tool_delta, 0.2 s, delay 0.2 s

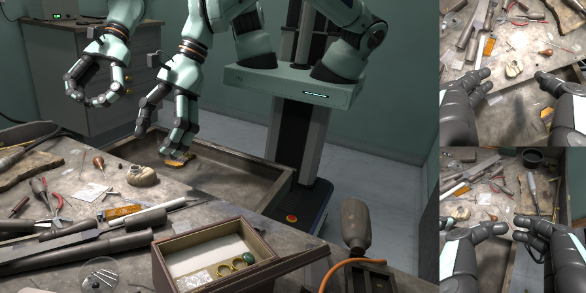R -296 257 693, -24 73 -64, -94 0 35, 7, tips 0 -19 159, 15 10 160, -15 10 160. L -117 285 589, -36 87 -33, -68 0 74, 86, tips 0 55 177, 15 -53 178, -15 -53 178. Camera 453, 3 45 89, 100 -6 0

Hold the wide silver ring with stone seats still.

R500500500500500500493t500509500i500496500m500496500 L499500504500500500496t500497500i500504500m500504500
